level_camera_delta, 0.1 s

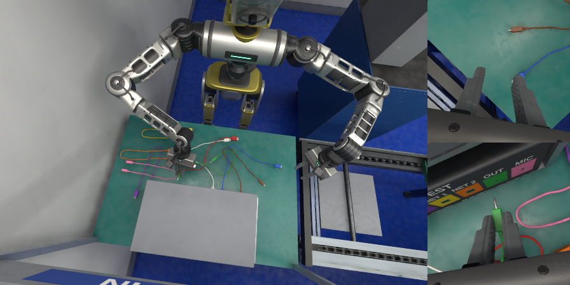R -117 882 182, -15 87 -47, -96 -1 29, 11. L 384 780 169, -31 94 -15, -45 0 89, 34. Base. Camera 971, 4 94 35, 100 -4 0

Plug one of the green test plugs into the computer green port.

R485527489499483499489 L500500500
